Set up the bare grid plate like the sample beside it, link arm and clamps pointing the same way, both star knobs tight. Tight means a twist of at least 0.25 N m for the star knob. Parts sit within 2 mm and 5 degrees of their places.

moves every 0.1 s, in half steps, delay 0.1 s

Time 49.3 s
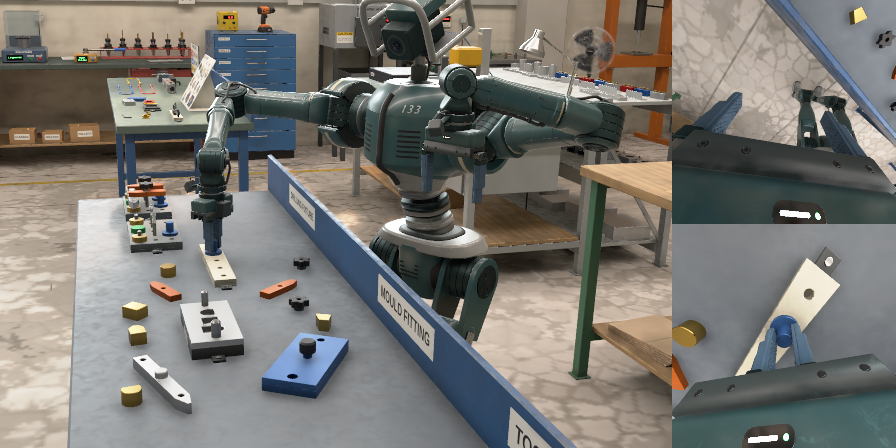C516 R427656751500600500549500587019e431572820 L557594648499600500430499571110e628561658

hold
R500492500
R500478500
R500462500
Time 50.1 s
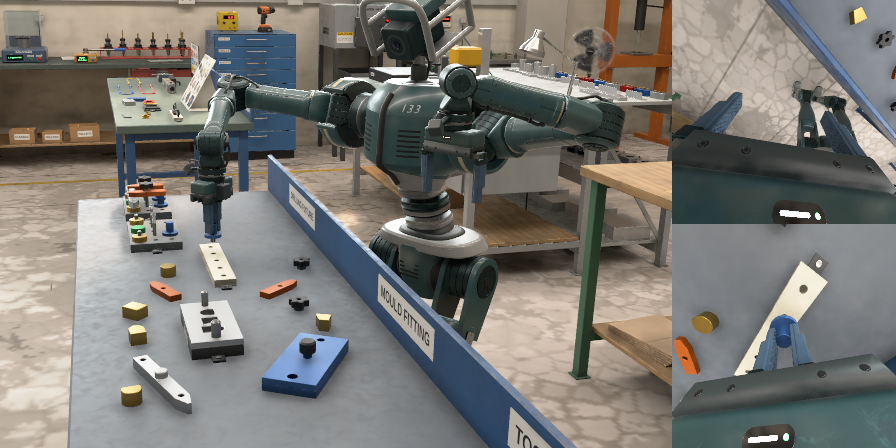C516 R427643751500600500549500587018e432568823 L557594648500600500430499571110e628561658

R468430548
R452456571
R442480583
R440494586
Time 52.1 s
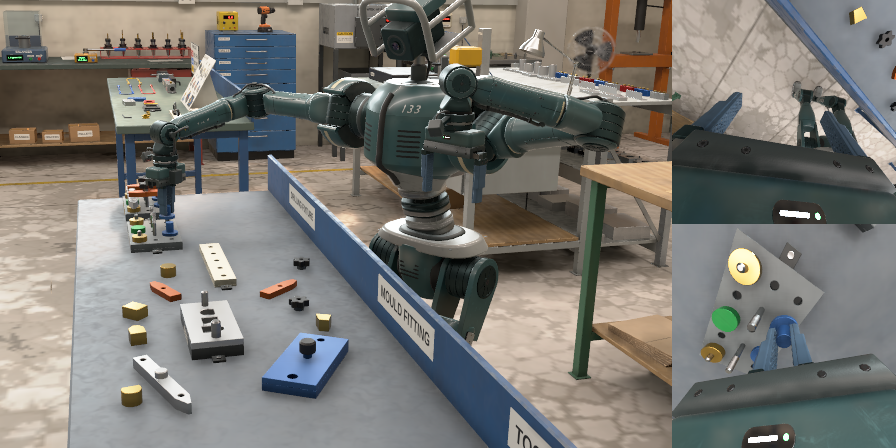C516 R388649806500600500550500587018e446577851 L557594648499600500430499571110e628561658

R500500500
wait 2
R499504498
R501508497
R501512497
R500514500
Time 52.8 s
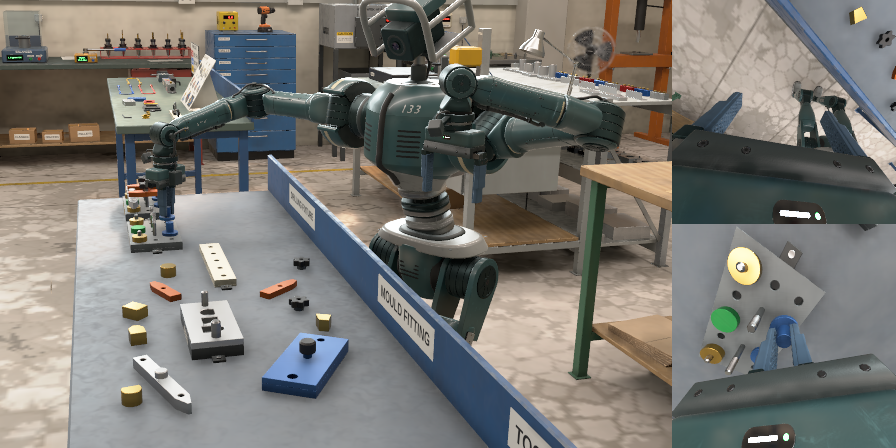C516 R388650806500600500550500587018e446577851 L557594648500600500430499571110e628561658

R500518500
R500520500
R500518500
R500514500
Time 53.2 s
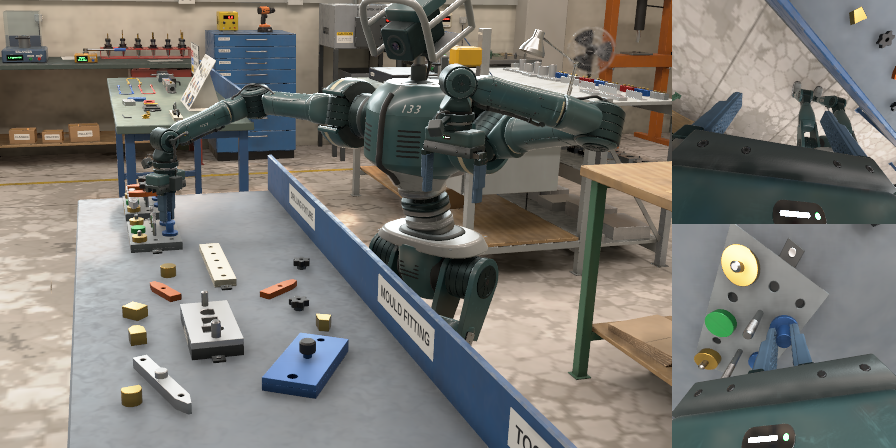C516 R388654806500600500550500587018e445577850 L557594648499600500430499571110e628561658

hold
hold
hold
R500504500500500500525
hold
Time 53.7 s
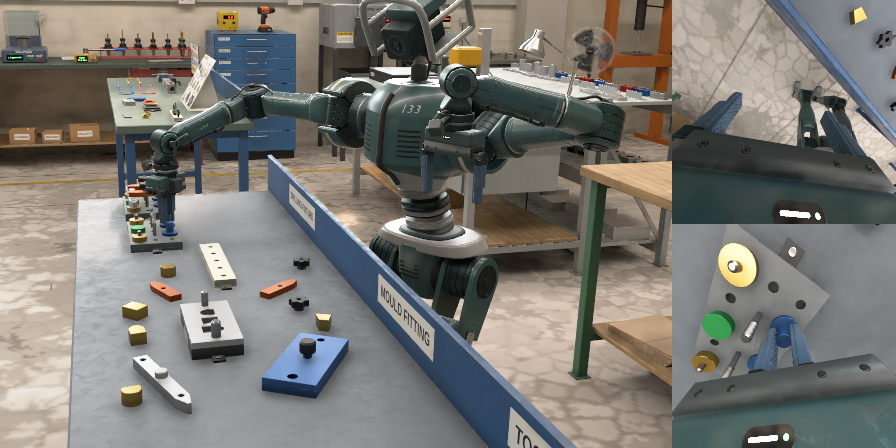C516 R388655806500600500550500587018e445577850 L557594648499600500430499571110e628561658

hold
hold
R500498500
hold
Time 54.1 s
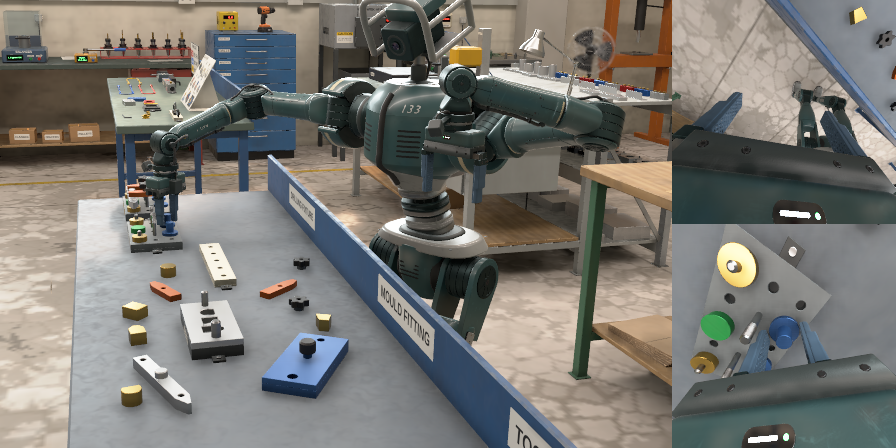C516 R388655806500600501550500587043e445578850 L557594648499600500430499571110e628561658

R500490500
R500474500
R500454500
R500438500
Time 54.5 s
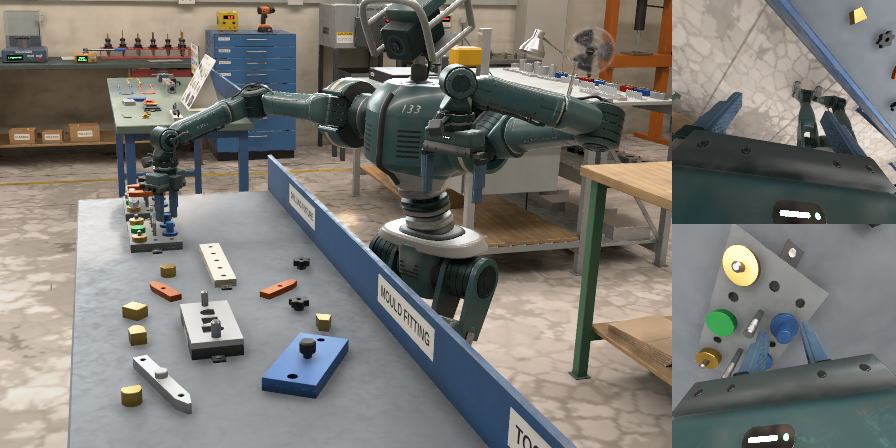C516 R388652806500600500550500587043e445577851 L557594648499600500430499571110e628561658

R500430500
R501430502
R501448502
R500476500
